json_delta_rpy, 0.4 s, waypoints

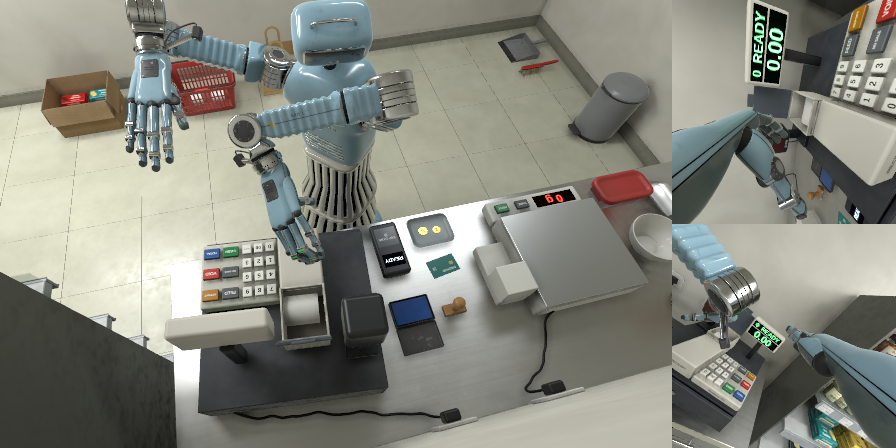R 516 -103 417, 11 9 -99, 77 62 14, 54, tips 57 141 60, 29 204 87, 5 218 91, -20 206 87, -45 176 77. L 503 224 295, -48 48 -73, -81 -56 16, 108, tips 16 -23 127, 25 -155 128, 6 -155 127, -12 -156 122, -28 -154 104. Camera 830 486 1055, -42 -25 -87, -52 85 1

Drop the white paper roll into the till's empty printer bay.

{"done": true}
